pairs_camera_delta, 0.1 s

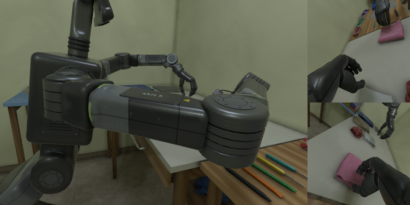R 240 108 668, -5 95 31, -26 -31 92, 35, tips 15 22 124, 21 71 125, 4 72 125, -12 72 121, -28 74 109. L 195 -50 1015, 4 98 21, -82 -9 56, 25, tips 15 -27 124, 21 -67 125, 4 -67 125, -12 -67 122, -28 -69 109. Base. Camera 1139, 4 -96 -26

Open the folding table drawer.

R: position x=+0 y=-11 z=-2 rotation rx=-1.3 ry=+0.4 rz=-0.2 thumb thumb_x=+0 thumb_y=-1 thumb_z=+0 index index_x=+0 index_y=+1 index_z=+0 middle middle_x=+0 middle_y=-1 middle_z=+0 ring ring_x=+0 ring_y=+0 ring_z=+0 little little_x=-1 little_y=+0 little_z=+0 | L: position x=+0 y=+0 z=+0 grip=+1 thumb thumb_x=+0 thumb_y=+0 thumb_z=+0 middle middle_x=+0 middle_y=+0 middle_z=+0 ring ring_x=+0 ring_y=+0 ring_z=+0 little little_x=+0 little_y=+0 little_z=+0
